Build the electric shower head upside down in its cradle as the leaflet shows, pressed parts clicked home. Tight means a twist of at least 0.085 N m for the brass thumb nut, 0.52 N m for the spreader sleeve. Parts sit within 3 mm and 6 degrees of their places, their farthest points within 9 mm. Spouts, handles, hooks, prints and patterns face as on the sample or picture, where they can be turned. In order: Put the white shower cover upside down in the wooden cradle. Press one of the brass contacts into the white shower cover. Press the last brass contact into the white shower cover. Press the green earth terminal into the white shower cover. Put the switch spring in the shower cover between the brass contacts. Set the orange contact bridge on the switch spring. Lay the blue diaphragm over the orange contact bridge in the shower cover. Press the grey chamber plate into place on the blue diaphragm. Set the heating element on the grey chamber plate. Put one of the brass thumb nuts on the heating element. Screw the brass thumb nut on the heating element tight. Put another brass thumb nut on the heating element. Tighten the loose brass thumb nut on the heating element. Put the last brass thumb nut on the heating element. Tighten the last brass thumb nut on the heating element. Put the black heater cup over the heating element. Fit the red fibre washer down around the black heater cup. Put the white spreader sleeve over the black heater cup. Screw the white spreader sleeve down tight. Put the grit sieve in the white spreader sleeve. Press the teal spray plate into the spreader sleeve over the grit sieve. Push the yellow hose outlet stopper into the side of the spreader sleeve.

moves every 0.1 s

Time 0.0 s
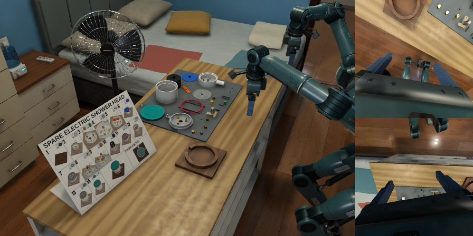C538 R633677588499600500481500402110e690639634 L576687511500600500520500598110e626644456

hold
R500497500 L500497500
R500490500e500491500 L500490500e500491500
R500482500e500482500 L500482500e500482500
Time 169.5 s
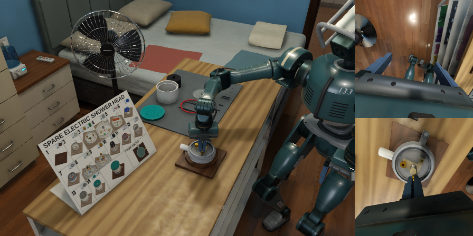C538 R530727493499600501600501508004e552686562 L629693410500600500423500564110e704639409

R500500501500441500500
R500500500501439499500
R500500499501438499500
R500500499500438500500
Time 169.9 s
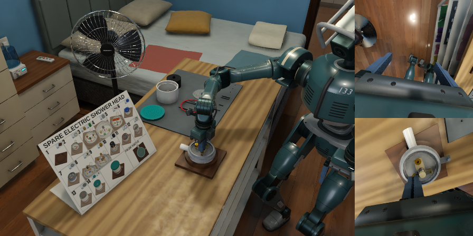C538 R530727493499600501551499586004e552685563 L629693410500600500423500564110e704639409

R500500500500439500500
R500500501500439499500
R500500500501439499500
R500500500500439500500
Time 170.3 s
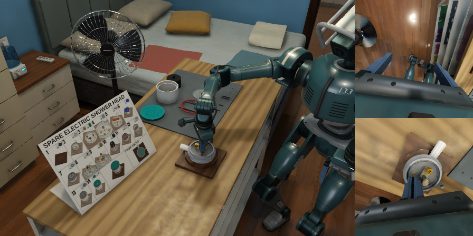C538 R530727493499600501465499594004e552683563 L629693410500600500423500564110e704639409

R500500500500439500500
R500500500500439499500
R500500500501439499500
R500500500501439500500
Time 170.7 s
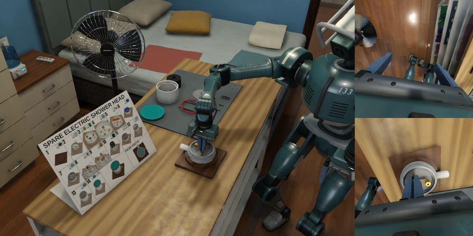C538 R530727493499600501405499531004e552682563 L629693410500600500423500564110e704639409

R500500500500439500500
R500500500500439499500
R500500500500438499500
R500500500501438499500
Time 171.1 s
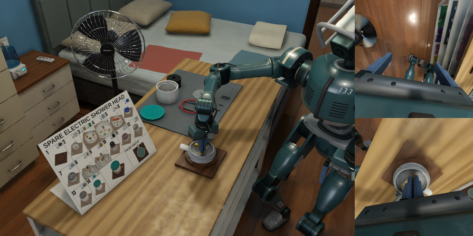C538 R530727493499600501416499445004e552681564 L629693410500600500423500564110e704639409

R500500500501439500500
R500500500500439499500
R500500500500438499500
R500500500500439499500
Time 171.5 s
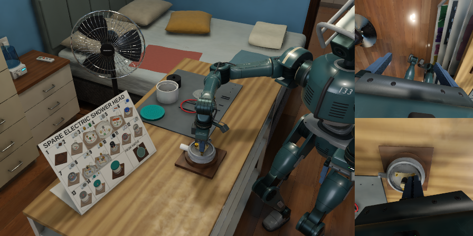C538 R530727493499600501490501400004e552680564 L629693410500600500423500564110e704639409

R500500500501439500500
R500500500501438500500
R500500500500439500500
R500501500500443499500
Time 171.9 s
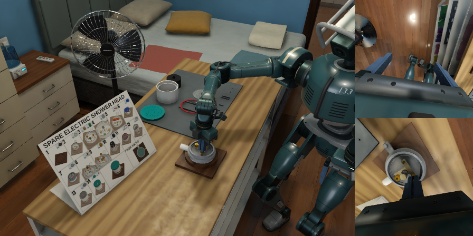C538 R530727493499600501572501430004e551679564 L629693410500600500423500564110e704639409

R500503500500464499500
R500506500500490500500
R500505500500523500500
R500505500500547500500
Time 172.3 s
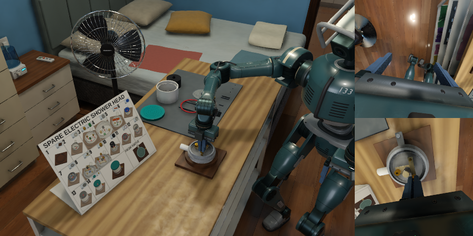C538 R530727493499600500583501445004e551679564 L629693410500600500423500564110e704639409

R500505500500560500500
R500505500500562501500
R500505500500563500500
R500505500500562500500
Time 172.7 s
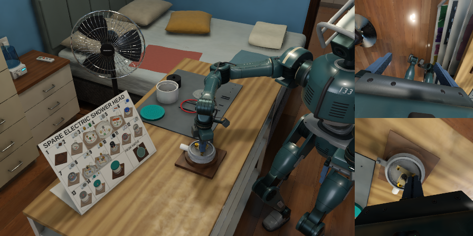C538 R530728493499600501512501401003e552680564 L629693410500600500423500564110e704639409

R500505499500563500500
R500505499500563501500
R500505499500562501500
R500505500500562500500
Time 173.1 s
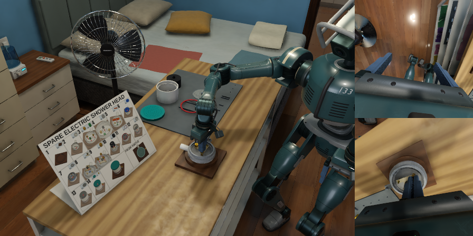C538 R530728493499600501430500429004e552681564 L629693410500600500423500564110e704639409

R500505500499563500500
R500505499499563501500
R500505499500562501500
R500505499500562500500
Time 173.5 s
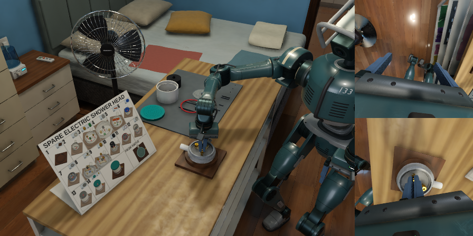C538 R530728493499600501400499510004e552683563 L629693410500600500423500564110e704639409

R499505500500563500500e500501499
R499505500500563501500
R500505500500563501500
R500505500500558501500
